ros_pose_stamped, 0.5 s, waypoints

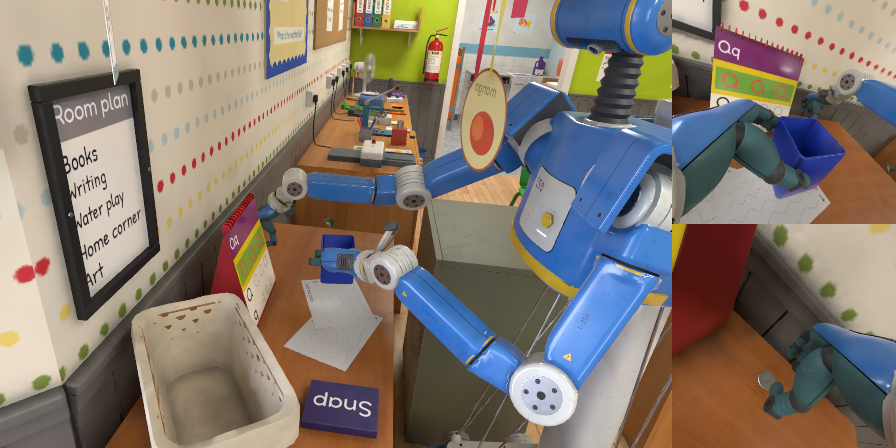R 757 -314 39, 0 0 -100, 100 -7 0, 28, tips 16 17 107, 16 77 108, 7 43 74. L 531 -100 132, 0 -87 -50, -100 0 0, 75, tips 15 -1 125, 21 -92 126, 4 -91 126. Base. Camera 565 832 642, -2 -91 -41, -100 0 6
right_pose: {position: {x: 0.7566, y: -0.3144, z: 0.0391}, orientation: {x: -0.730, y: -0.683, z: -0.001, w: 0.001}}
right_gripper: {position: 0.0277}
right_thumb: {thumb_x: 0.0163, thumb_y: 0.0174, thumb_z: 0.1067}
right_index: {index_x: 0.0163, index_y: 0.0767, index_z: 0.1080}
right_middle: {middle_x: 0.0066, middle_y: 0.0434, middle_z: 0.0737}
left_pose: {position: {x: 0.5305, y: -0.1001, z: 0.1322}, orientation: {x: 0.612, y: -0.611, z: 0.353, w: 0.356}}
left_gripper: {position: 0.0752}
left_thumb: {thumb_x: 0.0154, thumb_y: -0.0010, thumb_z: 0.1246}
left_index: {index_x: 0.0206, index_y: -0.0916, index_z: 0.1263}
left_middle: {middle_x: 0.0041, middle_y: -0.0906, middle_z: 0.1262}
base: {forward: 0.0000, left: 0.0000, turn_left: 0.000}

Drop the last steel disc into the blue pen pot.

right_pose: {position: {x: 0.7564, y: -0.3138, z: -0.0021}, orientation: {x: -0.730, y: -0.683, z: 0.000, w: 0.001}}
right_gripper: {position: 0.0278}
right_thumb: {thumb_x: 0.0162, thumb_y: 0.0172, thumb_z: 0.1067}
right_index: {index_x: 0.0163, index_y: 0.0768, index_z: 0.1081}
right_middle: {middle_x: 0.0066, middle_y: 0.0434, middle_z: 0.0738}
left_pose: {position: {x: 0.5306, y: -0.0998, z: 0.1324}, orientation: {x: 0.612, y: -0.611, z: 0.353, w: 0.356}}
left_gripper: {position: 0.0606}
left_thumb: {thumb_x: 0.0144, thumb_y: -0.0180, thumb_z: 0.1256}
left_index: {index_x: 0.0205, index_y: -0.0872, index_z: 0.1266}
left_middle: {middle_x: 0.0047, middle_y: -0.0776, middle_z: 0.1251}
